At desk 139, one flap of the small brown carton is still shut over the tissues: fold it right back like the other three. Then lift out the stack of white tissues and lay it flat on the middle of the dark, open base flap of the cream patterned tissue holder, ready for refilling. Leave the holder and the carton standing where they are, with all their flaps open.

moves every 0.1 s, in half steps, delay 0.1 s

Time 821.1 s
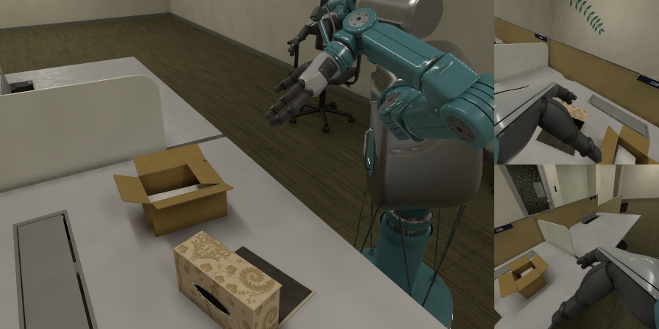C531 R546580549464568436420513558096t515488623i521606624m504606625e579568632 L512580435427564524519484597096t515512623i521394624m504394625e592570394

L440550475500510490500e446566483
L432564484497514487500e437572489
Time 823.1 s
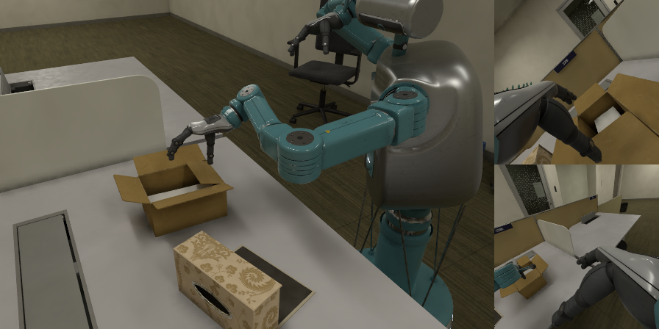C531 R546580549464568436420513558096t515488623i521606624m504606625e579568632 L463632477462591481581542541096t515512623i521394624m504394625e528603428

hold
hold
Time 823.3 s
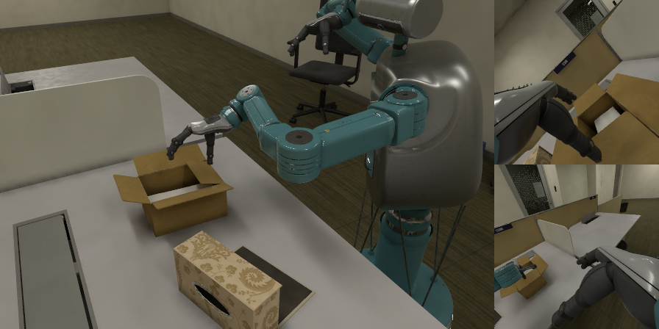C531 R546580549464568436420513558096t515488623i521606624m504606625e579568632 L463632477462591481581542540096t515512623i521394624m504394625e528603428

hold
Lt509495502i500496498m500499500
Lt540471500i501488494m500489498
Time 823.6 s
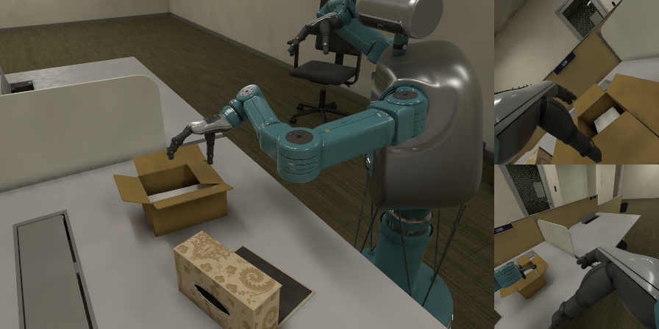C531 R546580549464568436420513558096t515488623i521606624m504606625e579568632 L463632477462591481581542540096t516512623i521394624m504394625e528603428

Lt558440485i504472483m500473493
Lt546417465i505465474m500466486
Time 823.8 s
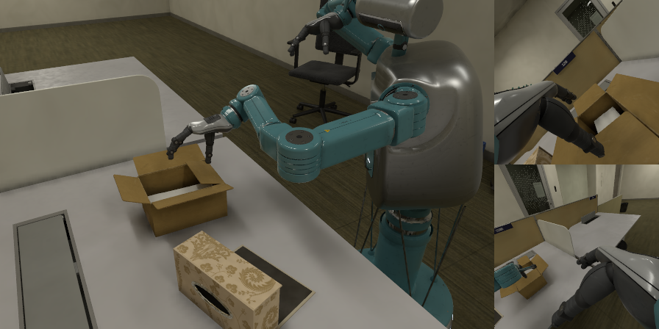C531 R546580549464568436420513558096t515488623i521606624m504606625e579568632 L463632477462591481581542540094t542496625i522389622m504386624e528603428

Lt505414453i505472476m500472485
Lt482440465i502487487m500484489
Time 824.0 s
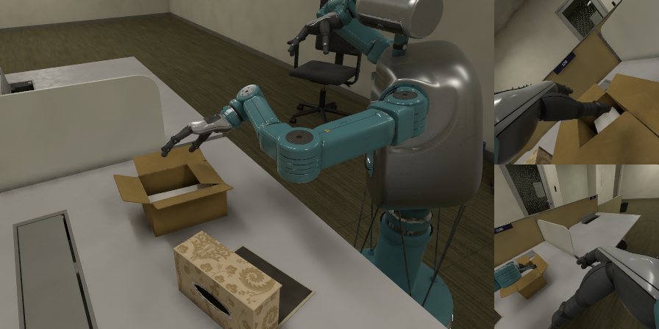C531 R546580549464568436420513558096t515488623i521606624m504606625e579568632 L463632477462591481581542540063t579441602i525366607m504362615e528603428

Lt484473482i501495494m500491492
Lt490492495i500502501m500497497
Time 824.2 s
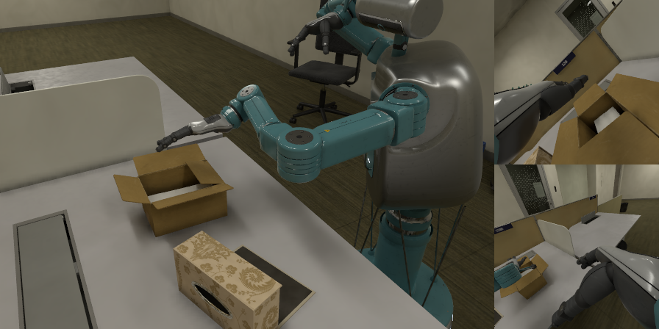C531 R546580549464568436420513558096t515488623i521606624m504606625e579568632 L463632477462591481581542540029t562400576i526360601m504351607e528603428

Lt497499500i499520510m501512507
Lt501502503i497543510m501538514
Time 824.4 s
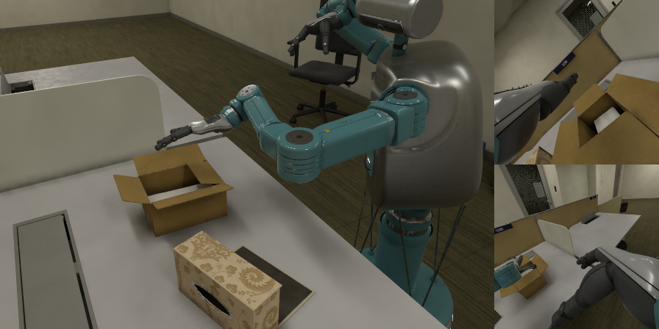C531 R546580549464568436420513558096t515488623i521606624m504606625e579568632 L463632477462591481581542540024t559399575i526366607m504354609e528603428

Lt504505504i497548501m501555506
Lt504505503i499534493m500547496
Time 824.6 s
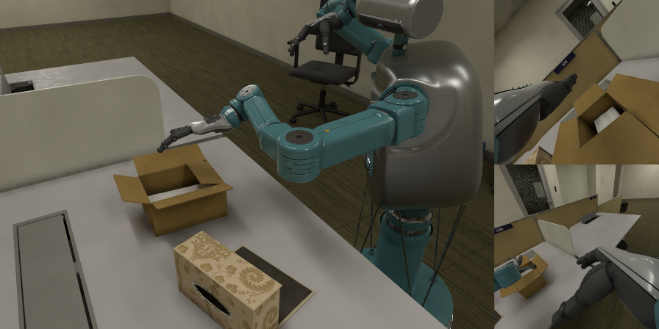C531 R546580549464568436420513558096t515488623i521606624m504606625e579568632 L463632477462591481581542540000t561400577i524394614m505378619e528603428

Lt503503501m500525494
Lt502502501i500507496m500509496
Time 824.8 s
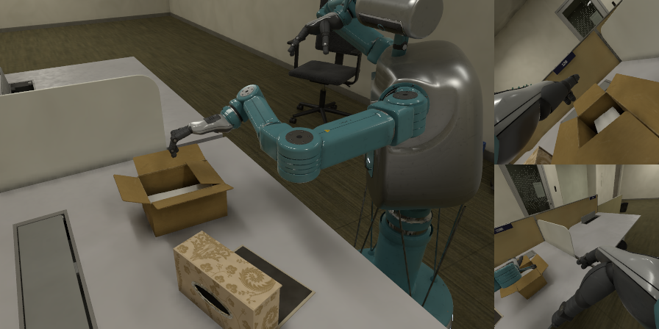C531 R546580549464568436420513558096t515488623i521606624m504606625e579568632 L463632477462591481581542540000t563403579i523415608m505410614e528603428

Lm500504498
Li499505497m500506497
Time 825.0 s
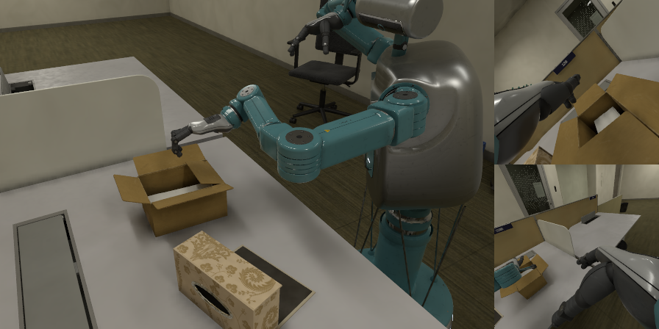C531 R546580549464568436420513558096t515488623i521606624m504606625e579568632 L463632477462591481581542540000t564404580i523419605m505415612e528603428

L498510500i500506495m500507494
L496524499t499499500i500507495m500508495e500494500
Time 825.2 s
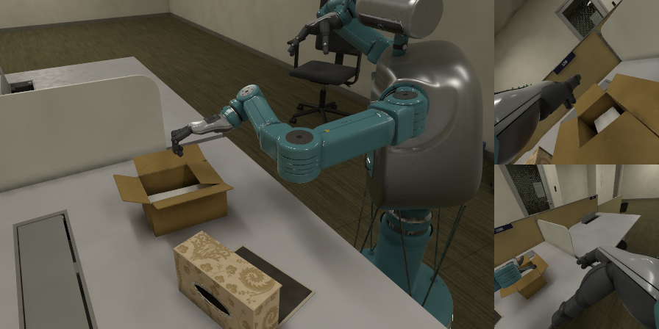C531 R546580549464568436420513558096t515488623i521606624m504606625e579568632 L462633477462591481581542540000t564405580i523423603m505420609e528603428

L492546498t498499500i500506496m500507496e498488501
L489564495t496498499i500507496m500508496e497498503
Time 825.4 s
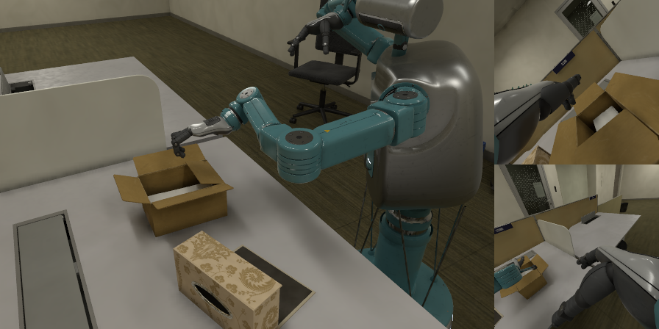C531 R546580549464568436420513558096t515488623i521606624m504606625e579568632 L462637477462591481581542540000t564404580i523427600m505424606e528602428

L489572495i500507496m500508495
L492570498t502501500i500502500m500502500
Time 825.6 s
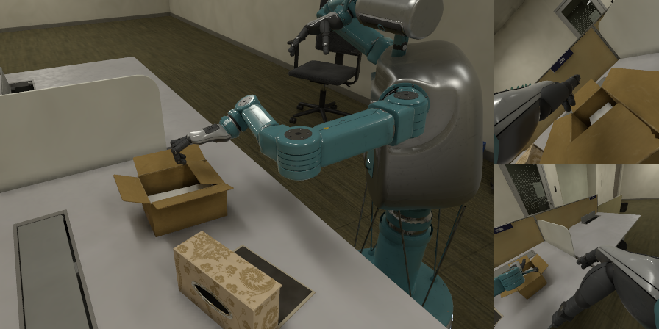C531 R546580549464568436420513558096t515488623i521606624m504606625e579568632 L461643476462591481581542540000t561403579i523430598m505428604e528604428

L496562499
L502554500m500498502
